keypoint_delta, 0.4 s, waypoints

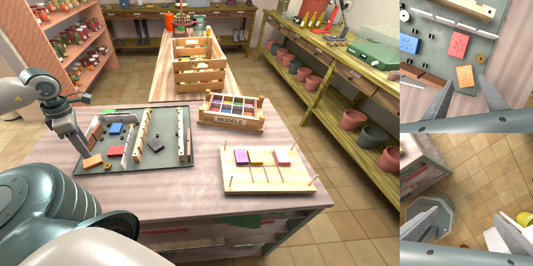R 527 394 19, 0 100 0, 83 0 -56, 128. L -415 491 414, 0 100 -1, 51 -1 -86, 58. Base. Head 34 45. Camera 1425, 0 70 71, 100 0 0

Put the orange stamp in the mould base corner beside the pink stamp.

R500500500 L493574498501500503499499501 B500500500
